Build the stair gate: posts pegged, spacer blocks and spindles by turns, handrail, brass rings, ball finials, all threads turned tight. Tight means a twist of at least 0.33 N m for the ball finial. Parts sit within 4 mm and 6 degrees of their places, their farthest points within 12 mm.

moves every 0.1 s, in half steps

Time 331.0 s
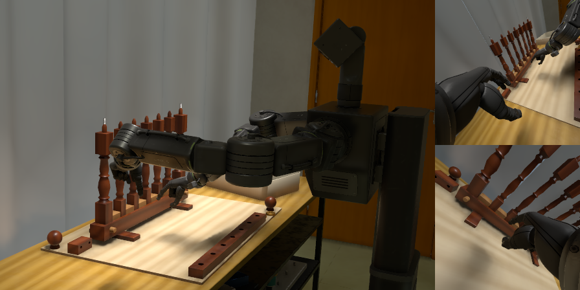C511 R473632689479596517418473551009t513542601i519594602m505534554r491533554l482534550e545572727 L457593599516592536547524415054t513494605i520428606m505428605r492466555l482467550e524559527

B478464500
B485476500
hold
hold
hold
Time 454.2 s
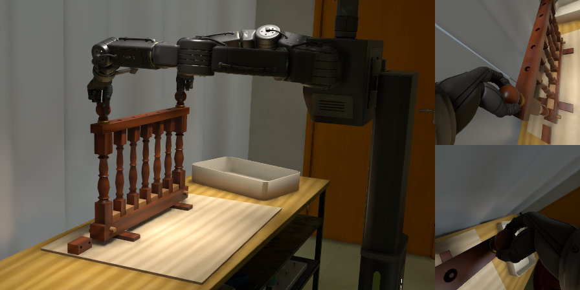C511 R467557789500600499493501600035t513515604i520563605m505563605r492533549l482533545e546503758 L418558675500600500541500409034t514484604i520438605m506437605r492467549l482467544e491513615

Lt498482496i499509499m499511497r499499498
Lt498487497i499506499m500509498l500499499
Rr500501499l500501499 Lt498485497
Rt502512498i499493499m500494498 L506494499500498500500t499491498i500504499m500506498
R507494496502494500500t500502500i500499500m500499500r500500501l500500501 L506494499500494500500t500498500i500501500m500501500l500501500
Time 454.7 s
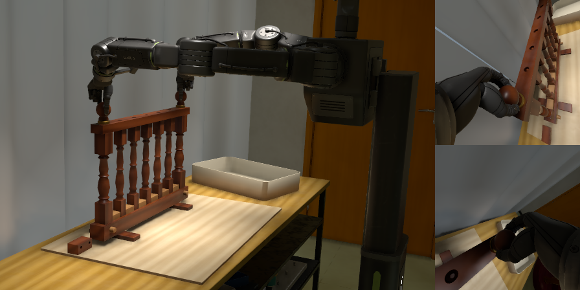C511 R467557789500600499495501600036t513515604i521563605m505563605r492534548l482534543e545503757 L418558675500600500540500408035t513485604i520438605m505437606r491466548l482466543e491513616

R508494498502480502500t500499500i500501500m500501500r500499501l500499501 L506494499500480500500t501500500i500499500m500499500r500500501
R506494499500456502500t500499500i500501500m500501500 L506494499500456500500t501500500i500498500m500498500e506478478
R506496499500426500500t500498500i500501500m500502500e547474557 L506494499500426500500t501501500i500498500m500498500
R506496499498394500500t499498500i500502500m500502500 L506496501500394500500t501501500i500498500m500498500
R506498499498370500500t500495500i500505500m500505500r500500501l501500501 L508498500500372502500t500505500i499494500m500495500r500500502l500500502
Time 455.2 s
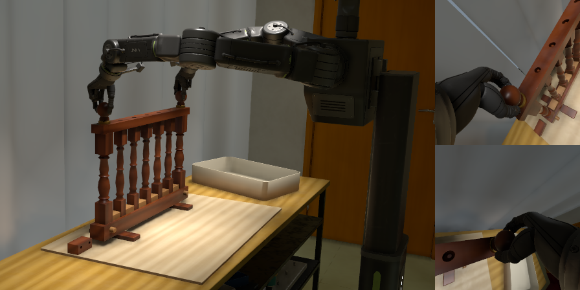C511 R467557788501600500454501589043t513511604i521567606m505567606r492533549l482533544e552499765 L418557675501600499574498433042t514488604i520434605m505433606r492466549l482467543e492508611

R506500499498356500500t500496500i499505499m500505499r500500503e573512580 L507498503500358502500t500505500i499494500l501500503
R504498501498348502500t500498500l500501503 L504498501501350504500t499503500i500496500m500497499r500499504l501500505
R505498503498348502500i499501500m500501500l500500503 L500496502501348504500i500499500r500500503e502468610
R503498503499354504500m500499500r500501503 L498496500499350504500r500500503l500500503
R501496504499370506500r500501503l501499502 L500494500499366504500
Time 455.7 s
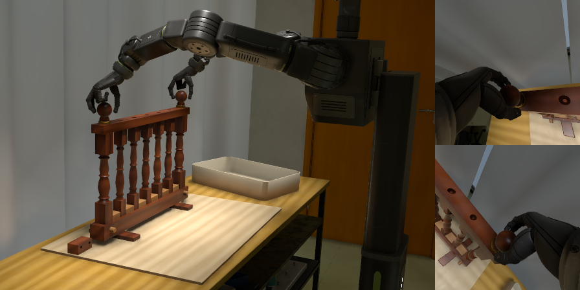C511 R467557788503600500400503508050t513509604i520571605m505571605r492533553l482533548e564505778 L418557675501600500596499527050t513492604i520430605m505430605r492466553l482467549e493498624

R502498502499392504500i500499500l500500501 L504498499498390502500r500500502l500500501
R503500497499428504500l500500501 L508498498500428502500l500500501
Rr500500501l500500501 L507500496500462500500
hold
L507500496
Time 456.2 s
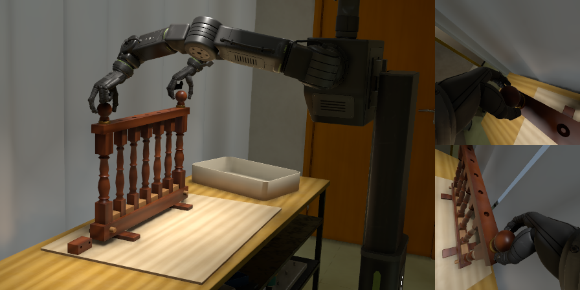C511 R467557789500600500405500468049t513509604i520570605m505570605r492534555l482532550e560513776 L418557676500600500578500562050t513492604i520430605m505430605r492466555l482467550e494501638

hold
Rt500501500 Lt500499500
Rt500505500i500495500m500495500 Lt500495500i500505500m500505500
R503498497500502500500 L502498498500504500500
R503498497500506500500t500505500i500495500m500495500 L503498495500506500500t500495500i500505500m500505500
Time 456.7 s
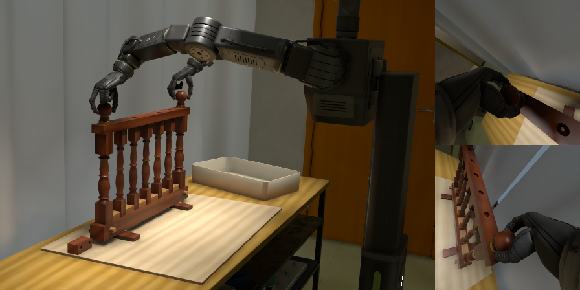C511 R467557789500600500405500469041t513512604i520566605m505566605r492534555l482532550e560513776 L418557676500600500579500562042t513488605i520434605m505433605r492466555l482467550e494502638

R505496497500508500500t500504500i500495500m500495500 L503498495500508500500t500496500i500505500m500499500
R505496497500524500500t500499500i500495500m500495500 L505498497500524500500t500501500i500505500m500499500
R505498497500550500500t500504500i500499500m500499500e519474514 L505498497500550500500t500496500i500502500m500503500e495480456
R505498497500584500500t501513498i500496499m500496498r500500498l500501499 L505498497500582500500t500487498i499505499m500507499r500500498l500500498
R505498495500612500500t502522496i499493499m500493498l501500498 L505498497500612500500t501478495i499508498m500510497l501500498
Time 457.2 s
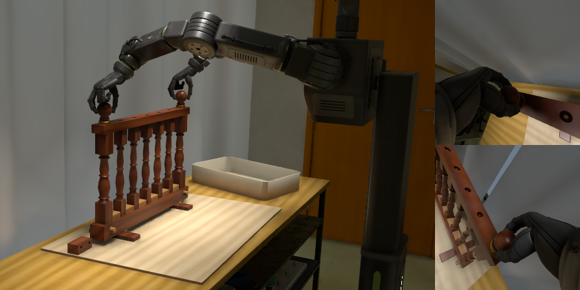C511 R467557789502600500400502499038t512514604i520564605m505564605r492534554l482533549e564509778 L418557676500600499593500536037t514485605i520436605m505435605r492466554l482467549e493498631

R505496495500634502500t503521495i499490498m500491497r500500497 L505498497502634500500i499509498m500509497r500500498
R503496495500646502500t503521495i498488498m499488497l501500498 L505496495502648500500t500479495i499511498m500511497r500500498l501499498
R501494496501652504500i498487498r500500498l500500498 L503496495502654502500r500500498
R502494498503654503500r500500498l500500498 L501494496502652502500r500500498l500500498
R502494500504646501500r500500498l500500498 L499494496505644503500m500511498r500500498l500500498
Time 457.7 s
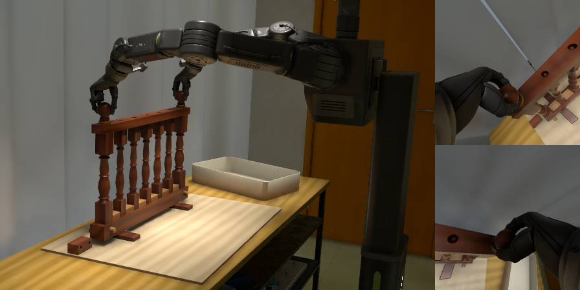C511 R467558789501600499444502583035t513516604i520563606m504563605r492534551l483533546e558499772 L419558676502600498581497441034t514484604i520438605m505436605r492466551l482467546e492504612

R502494502504628501500 L499494496505626503500
R506494499502600502500r499500498l500501498 L502494498505598503500t499480495r500500498l500500498
R507494496500562502500 L506494499504562501500
R509494496500530500500 Lr500499498l500499498
Rt501521495i499489497r500501498l500501499
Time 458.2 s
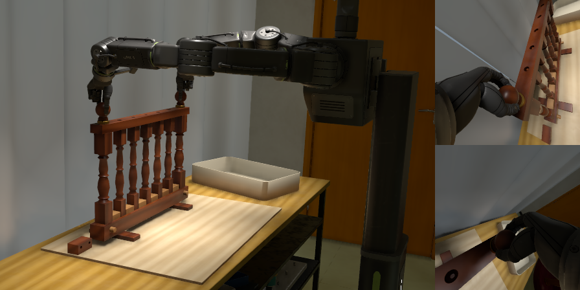C511 R467558789500600499494501600035t513515604i520562606m504563605r491534549l482534544e546504758 L418558675500600499539499408034t514484604i520438605m505436605r492466548l482466544e491513616

Lt498483496i499508498m500510497
Lt498487497i500507499m500508498r500499499l500499499
Rt501517497i499491499m501492498 Lt499488498i500506499m500507498
R508494498500496500500t500507499i500497499m500497499 L506494499500496502500t500495500i500502500m500503500
R508494498500488500500t500499500i500501500m500501500e502492502 L508494498500488502500t501500500i499499500m500499500r500501501l500501501e502492502
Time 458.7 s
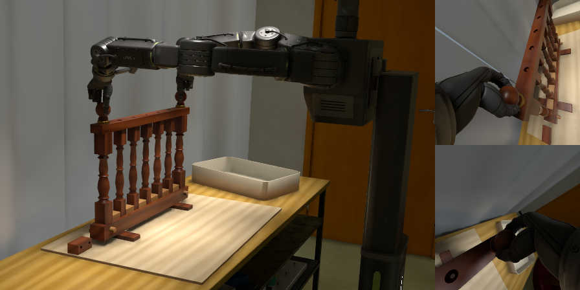C511 R467557789500600499494501600037t513515604i520564605m505564605r492535548l482534543e545504757 L418557675500600500540500408036t513485605i520438605m505435606r492464547l482465543e491513617

R508494498500466502500t500499500i500501500 L508494498500466502500t501500500i499498500e504478479
R508494498500438502500t500498500i500501500m500501500 L508496498500438500500t500501500i499498500m500498500
R510496498500406500500t500498500i500502500m500502500 L508496498500404500500t500501500i500498500m500498500
R510498498500380500500t500496500i500505500m500505500r500500501l500499501 L508498500500380500500t500504500i500496500m500495500
R508498498498360500500t499495500i500505500m500506500l500499503 L509498502502362502500t500505500i500494500m500496500r500500503l500500502
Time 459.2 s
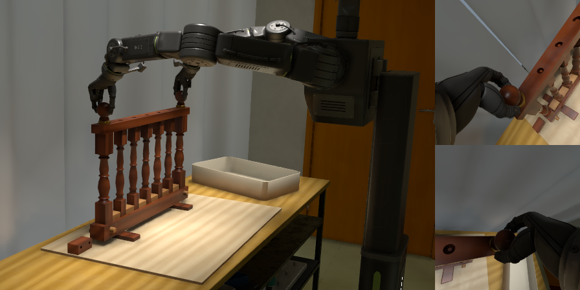C511 R468557788501600500444501583046t513510605i520569606m504568606r492535548l482534544e555498768 L419557675501600498581498441045t513489605i520433605m505431606r492466548l481466544e492505611

R506498499498350500500t499497500i500504500m501504500r500499505e570528575 L505498503502352502500t500504500i500496500m500498500r500501503l501501503
R502498502498348502500i500501500m501501500r500499504l500499505 L502496502501348504500t500502500l500501502e500470592
R501496504499350504500 L498496500501346504500r500500502l501502503
R501496504499362504500t500501500i500499500r500500502l501500503 L500496500499358504500r500500502
R503498503499380504500r500500502 L502498500498378502500e507526634
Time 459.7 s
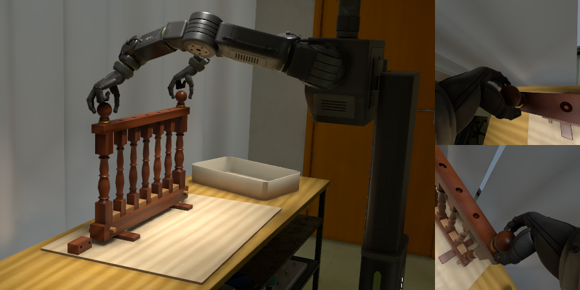C511 R468557789502600501400502497050t512508605i520570606m505571606r492534553l482533549e564507779 L418557675500600500593500537050t513492605i520430605m505430606r492466553l482468548e493499626

R504500499499414504500 L506498499498412502500r500500502l500500501
R505500495499450504500r500500502l500500501
Lr500500502l500500501
L509500496
R505498495500498500500 Ll500499501
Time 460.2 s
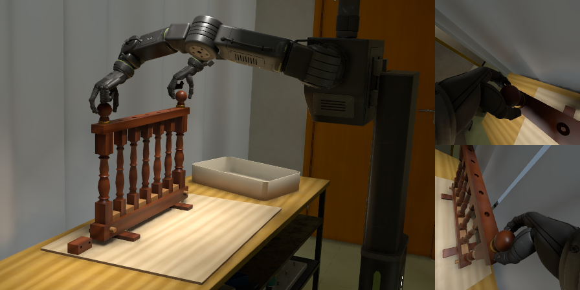C511 R468557789500600500405500468049t512509605i520570606m505571606r492534555l482533550e561512776 L419557676499600500578501562050t513492605i520430605m505430606r492466555l482468549e494501638

hold
hold
hold
R503498497500502500500t500504500i500496500m500496500 Lt500496500i500504500m500504500
R505498495500504500500t500505500i500495500m500495500 L503498497500504500500t500495500i500505500m500505500
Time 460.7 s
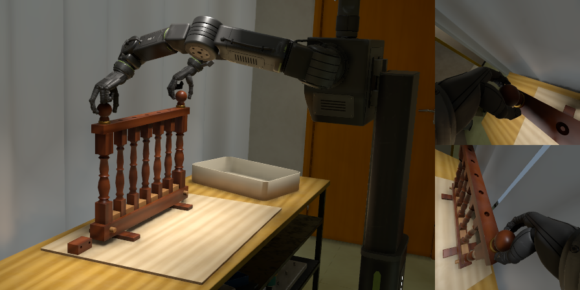C511 R467557789500600500405500468046t513510605i520568606m505569606r492534555l482533550e560513776 L419557676500600500578500562046t513490605i520431605m505432606r492466555l482467550e494501638

R505496497500506500500m500495500 L503498495500506500500m500506500
R505498497500512500500t500504500i500495500m500494500 L503498497500512500500t500496500i500505500m500506500
R503498497500534500500t500499500i500495500m500499500 L503498497500534500500t500496500i500499500m500500499
R503498497500562500500t501504499i500498499m500498499 L504498499500562500500t500499500i500501500m500501499
R505498497500596500500t501513498i499496499m500495498r500501498l500500498e523446511 L505498497502596500500t500492499i500504500m500505499r500500499
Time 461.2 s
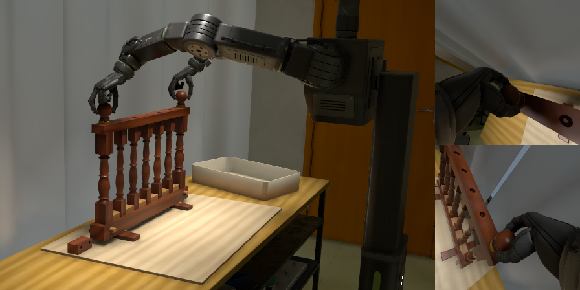C511 R467557789501600500401501490039t512513604i520564605m505565605r492534555l482533550e563511778 L419557676500600499590500544040t513487605i520434606m505434605r492466555l482467550e493500633

R505496495500622500500t502520496i499492498m500491497r500500497 L505496497502622500500t500484497i499509499m500510498r500500498l500500498e497490392
R505496493500640502500t502520496i499489498m499490497l501500498 L505498495502640500500t501480495i499510498m500512497r500500497l501500498
R503496495500650502500t502520496i499487498m499488497r500500498l501501498 L505496495502650500500
R502494498503654503500r500500498e431478429 L503496495502652502500t500479495i499510498m500514496r500500498l501499498
R502494502505654503500r500500498l500500498 L501494496502650502500t499480495r500500498l500500498
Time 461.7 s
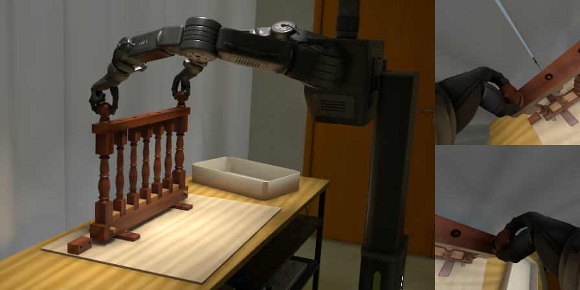C511 R468558788501600498434502575035t512515604i521562605m505563605r492534551l482534547e560498773 L419558675502600499587498451034t514484604i520438605m505436605r492466552l483467547e493502613

R502494502504640501500i498489498r500500498l500500498 L500494498503638503500r500500498l500500498
R504494501502620502500 L502494498505618503500r499500498l500500498
R507494496502584502500r500500498l500500498 L504494499505584503500
L508494498504548501500r500500498l500500498
R511494495502520500500
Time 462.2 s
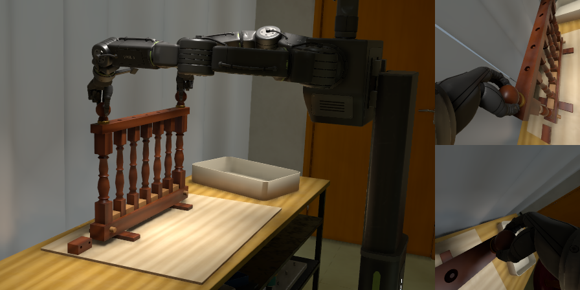C511 R467558789500600500494500600035t512515604i520562605m505563605r492534549l482534544e546503758 L418558675500600499541500409034t514484604i520438605m505437605r492467549l482467544e491513615

Rr500501499l500501499 Lt498482496m500512497r500499498l500499499
R508494498500502500500 Lt498486497i499506499m500509498l500499499
Lt498485497m500510497
Lt499483496i499508499m500511497r500499499l500499499
Rr499501499l500501499 Lt499480495i499509498m500512496
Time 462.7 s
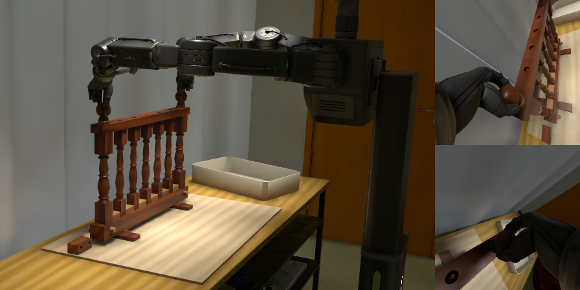C511 R467557789500600500495501600035t512515604i520562605m505563605r492535548l482535544e545504757 L418558675500600500539500408034t513484604i520438605m505437606r492465547l482465543e491513616

Lt500479495m500513496r500499500
Lr499499500
R510492498 L508492500
R512490499 L510488500
hold
R512490499
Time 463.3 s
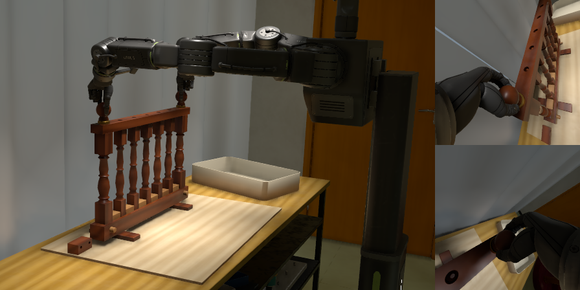C511 R467557789500600499495501600035t512515604i520562605m505563605r491535547l481535543e546504758 L418558675500600500539500408034t513484604i520438605m506437606r491464547l482465543e491513615

hold
hold
hold
R510496498 L510496498
hold
hold
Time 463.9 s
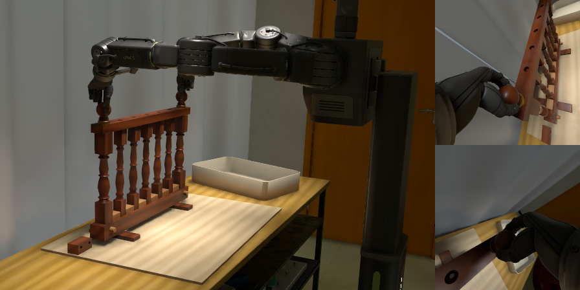C511 R467557789500600500495500600035t512515604i520562605m505563605r491535547l481535543e546503758 L419558675500600500539500408034t513484604i520438605m506437606r491464547l482465543e491513615

hold
hold
hold
R508492498500496500500t502516497i499492498m501493498r500501500 L508492500500496500500t500484497i499507499m499510497
R508490498500486500500t500505499i499497499m500497499r500501500 L508488500500486500500t500495499i500502499m500503499
R508490498500462500500t500499500i500501500m500501500r500499500 L508488500500462500500t500501500i500499500m500499500
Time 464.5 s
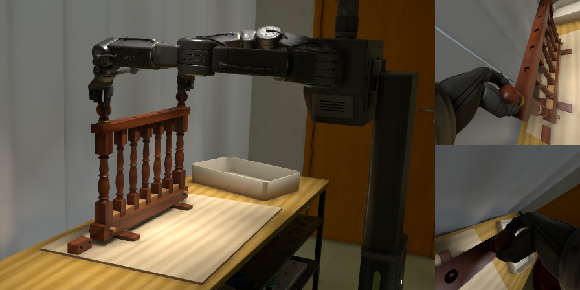C511 R468557789500600499493501600036t512515604i520563605m505564605r491536547l481535543e547503759 L419558675500600500541500409035t512485604i520438605m505436606r491464547l482465543e491513615

R508490500500436502500t499499500i500501500r500499500 L506488499500436502500i500499500
R508492500500402502500t499498500i500501500m500502500 L508490498500404502500t501501500i500498500m500498500
R508494500498376502500t499499500i500502500m500502500e575490580 L508492500500378502500t501501500i500498500m500498500e506436499
R508496498498358500500t500496500i500505500m500505500r500500501l500500501e576506578 L507494503502360502500t501504500i499495500m500496500r500500501l500500501e505432534
R504498499498350500500i500505500r500499503e564528566 L503498503502350502500t500504500i499494500m500496499r501502503
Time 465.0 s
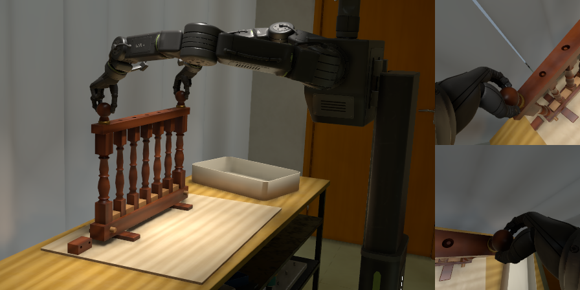C511 R468556789501600499442501582043t512511605i520567605m505566606r491535547l481535543e559499773 L419556675501600499582499443042t513488604i520435605m506432606r491464547l482465543e493503611

R502500500500348502500t501498500i499504500l500499503 L500498500500348502500i500496500m500497499r500501505l501502504
R500500502499350504500i499501500r500499506l501498505 L498498498499348504500m500499499r500501503l501503504
R501498504499364506500i500499500m501500500l501499503 L500498498499362504500m500501500r500500502l501501505
R502498502499382504500 L503498497498380502500r500500502l500500503
R504498499499416504500r500500502l500500501 L508498498498416502500l500500502
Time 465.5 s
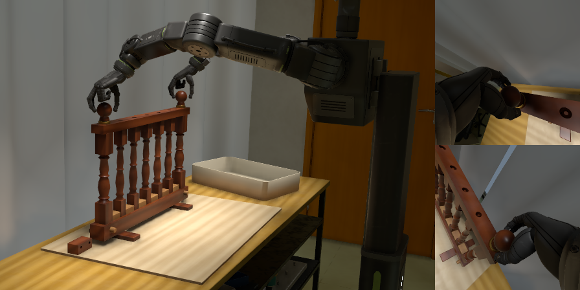C511 R468556789502600500401502488049t513508605i520570605m505570606r491534554l482534547e563510779 L419556676500600500589500545049t513492604i520430605m506429605r492466552l482467548e493500631

L508500498500452500500r500500502l500500502
Lr500500502
Rr500500501l500500501
hold
Lr500500501
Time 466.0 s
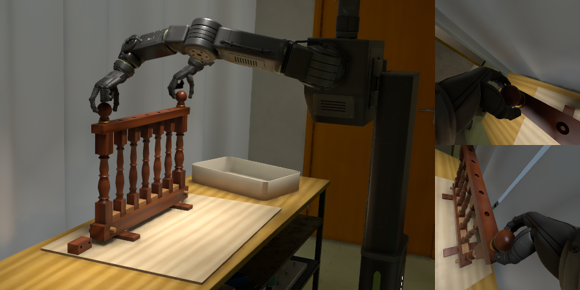C511 R468556789500600500405501468049t513508605i520570605m506570606r491534555l482534549e560513776 L419556676500600500578500563049t513492604i520430605m506430605r492466555l482467550e494502637

hold
hold
R501500496 L502500498
R501502494 L501502496
L501502496
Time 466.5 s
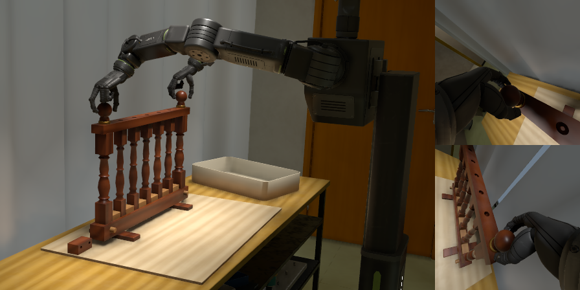C511 R468557789501600500405501468049t513508605i520570605m506570606r491534555l482534549e560513776 L419557676500600500578500563049t513492604i520430605m506430605r492466555l482467550e494503638

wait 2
R503498497 L503500497
hold
Rm500499500l501499501 Lt500499500i500501500m500501500
Rt500505500i500495500m500495500 L503498497500502500500t500495500i500505500m500505500
R503498497500502500500 L503498497500504500500
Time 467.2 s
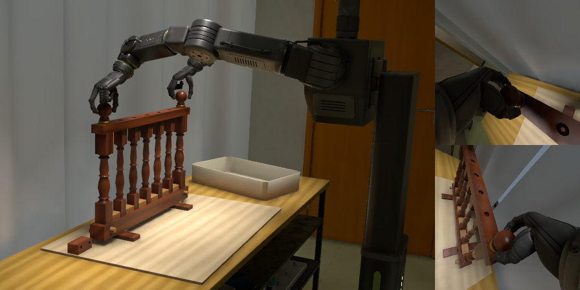C511 R467557789501600500405501468045t513510605i520568606m506568606r492533556l482533550e560513776 L419557676500600500578500562044t513489605i520433605m506432605r492466555l482467550e494503638

R503498497500504500500t500505500i500495500m500495500 L503498497500506500500t500495500i500505500m500505500
R505498497500508500500t500504500i500495500m500494500 L503498497500506500500t500496500i500505500m499500500
R505498497500524500500t500499500i500494500m500497500 L505498497500522500500t499500500i500501500m500501500e499490484
R505498497500550500500t500504500i499498500m500498499e524476517 L506498499500548500500t500492499i499504500m500505499r500500499l500500499
R505498497500584500500t501514498i499496499m499495498r500500498l500500499 L505498497500584500500t501483497i499507499m500509498r500500497l500500498
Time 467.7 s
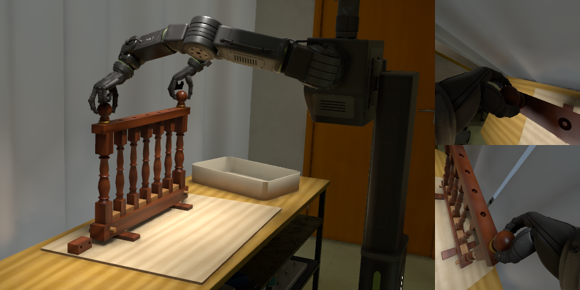C511 R467557789501600500402501479040t512511605i520563606m506564606r492533556l482533550e562512777 L418557676500600500585500553040t513487605i520435605m505434606r492466555l482467550e493501634

R505498497500614502500t502522496i499493498m499491497l500500498 L505498497500614500500t501478495i499510498m500510497l501500498
R505498495500634502500t503521495i499490498m499490497r500500497 L505496495502636500500t501481496m500510497l501500498
R505496493500646502500t502521495i499487498m500488497l501500498e464440457 L505496495502648500500t500479495i499511498m500512497r500500498l501499498
R501496496501652504500m500488497r500500498l501500498 L503496495502652502500r500500498
R502494500503654503500r500500498 L501496496502652502500r500500498l500500498
